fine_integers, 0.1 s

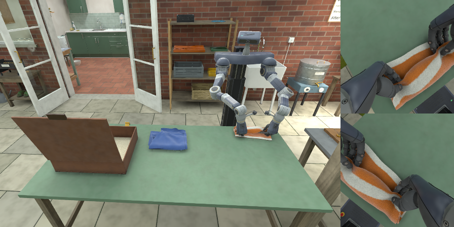R 573 -95 829, -64 17 -75, 77 15 -63, 4, tips 18 39 124, 23 58 126, 4 58 125, -13 53 122, -28 54 109. L 574 78 831, -65 -15 -75, -76 16 63, 1, tips 15 -38 124, 20 -54 125, 5 -53 124, -13 -49 122, -28 -51 110. Base. Camera 1811 -605 1744, -85 -5 -52, -5 100 -2
57269,-9459,82886,-16645,-18152,4384,351,1762,3941,12360,2277,5805,12556,405,5779,12495,-1298,5310,12194,-2757,5436,10911,57440,7775,83082,16484,-18357,-4488,60,1538,-3813,12413,1997,-5429,12548,474,-5317,12364,-1262,-4894,12152,-2803,-5120,10962,0,0,0

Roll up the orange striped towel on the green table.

56888,-9540,82507,-16688,-18170,4395,46,1886,6641,11005,1980,4095,11852,446,4905,12097,-1296,5205,12171,-2746,5427,10910,56964,7866,82506,16505,-18343,-4510,0,1929,-6907,10909,1959,-3743,11829,487,-4722,12103,-1267,-4957,12163,-2797,-5115,10963,5,3,2
